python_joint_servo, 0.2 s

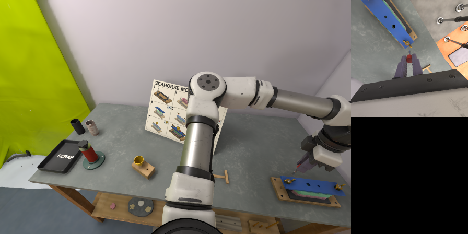R joints -6 110 90 103 70 87 17, 580 -354 185, 1 2 -100, -93 38 0, 14. Torso joints 600. Base. Camera 253 17 620, 74 15 -66, 20 -98 0
arm.servo_j([-0.112, 1.925, 1.574, 1.790, 1.228, 1.516, 0.295])
arm.gripper.move(0.014)
torso.move(0.600)
base.move(0.000, 0.000, 0.000)

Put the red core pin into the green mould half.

arm.servo_j([0.055, 1.894, 1.630, 1.623, 1.259, 1.516, 0.304])
arm.gripper.move(0.000)
